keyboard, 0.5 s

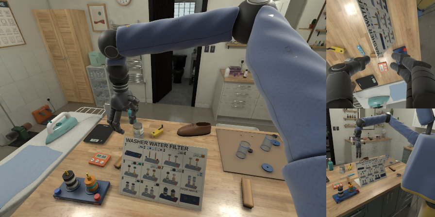R -174 419 555, -2 100 0, -54 -1 -84, 56, tips 0 -40 177, 15 38 178, -15 38 178. Base. Camera 781, 0 51 86, 100 0 0

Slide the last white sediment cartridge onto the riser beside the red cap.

> d140 r19 w26 e7
